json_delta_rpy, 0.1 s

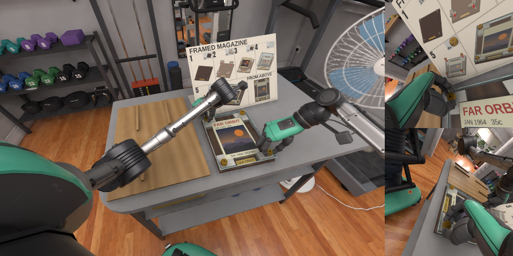R 515 -54 842, 0 -1 -100, -42 91 0, 14, tips 15 32 124, 24 60 125, 7 62 124, -10 40 63, -21 39 56. L 590 210 843, 0 0 -100, -56 -83 0, 14, tips 16 -32 124, 24 -61 125, 6 -61 125, -10 -40 62, -21 -40 56. Base. Head 25 40. Camera 129 36 1302, 61 32 -72, 42 -90 -5

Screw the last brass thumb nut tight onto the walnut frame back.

{"right": {"position": {"x": -0.4, "y": 0.6, "z": -0.1}, "rotation": {"roll": -0.2, "pitch": 0.0, "yaw": -10.7}, "grip": 0.00}, "left": {"position": {"x": -0.2, "y": 0.3, "z": -0.1}, "rotation": {"roll": 0.3, "pitch": 0.2, "yaw": -10.6}, "grip": 0.00}}
